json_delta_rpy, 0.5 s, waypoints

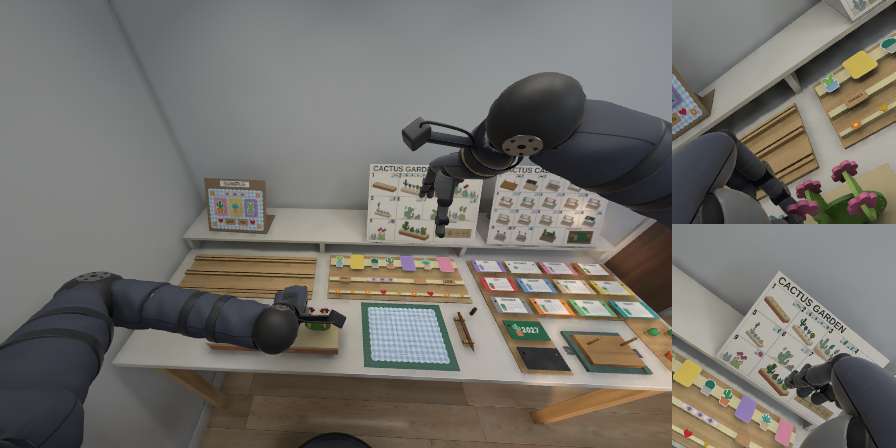R 487 -150 467, 0 0 -100, 100 0 0, 96, tips 15 -12 123, 21 106 124, 4 106 125, -13 107 122, -28 104 102. L 408 112 170, 7 -2 -100, -99 -14 -7, 0, tips 15 -40 124, 17 -55 125, 7 -44 65, -10 -42 58, -22 -41 52. Base. Head 5 41. Camera 134 6 728, 75 6 -66, 8 -100 0

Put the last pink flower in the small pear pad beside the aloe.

{"right": {"position": {"x": 0.0, "y": 0.3, "z": 0.0}}, "left": {"position": {"x": -0.8, "y": -0.4, "z": -13.9}, "rotation": {"roll": -0.5, "pitch": -0.2, "yaw": 0.8}, "thumb": {"thumb_x": 0.7, "thumb_y": -6.7, "thumb_z": -2.1}, "index": {"index_x": 0.9, "index_y": 7.3, "index_z": -2.5}, "middle": {"middle_x": 0.0, "middle_y": -0.1, "middle_z": 0.0}, "ring": {"ring_x": -0.2, "ring_y": -0.2, "ring_z": -0.1}, "little": {"little_x": 0.6, "little_y": 0.8, "little_z": 0.5}}, "base": {"forward": 0.2, "left": 0.0, "turn_left": 0.0}, "head": {"pan": 0.1, "tilt": 0.1}}
